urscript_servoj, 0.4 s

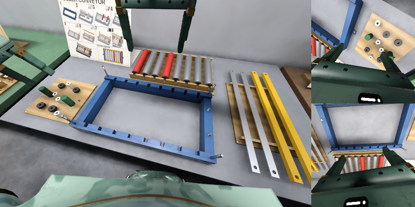R joints 142 8 -95 86 -92 114 -140, 457 18 267, 0 0 -100, 0 100 0, 110. L joints 93 84 -62 100 155 -121 66, 455 423 149, 2 -39 -92, -7 92 -39, 110. Torso joints 192. Base. Head 3 57. Camera 204 4 402, 54 3 -84, 5 -100 0
servoj([2.4717, 0.1413, -1.6561, 1.5007, -1.6069, 1.9886, -2.4482]) # right
rq_move(0) # right
servoj([1.6262, 1.4639, -1.0782, 1.7380, 2.7000, -2.1125, 1.1458]) # left
rq_move(0) # left
set_torso([0.192])
set_base([0.000, 0.000, 0.0000])
set_head([0.0520, 0.9993])

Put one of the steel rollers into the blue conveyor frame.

servoj([2.4748, 0.1415, -1.6546, 1.5009, -1.6056, 1.9911, -2.4487]) # right
servoj([2.0833, 1.1921, -1.5541, 1.5699, 2.6286, -2.1691, 1.1869]) # left
set_torso([0.191])
set_base([0.000, 0.000, 0.0002])
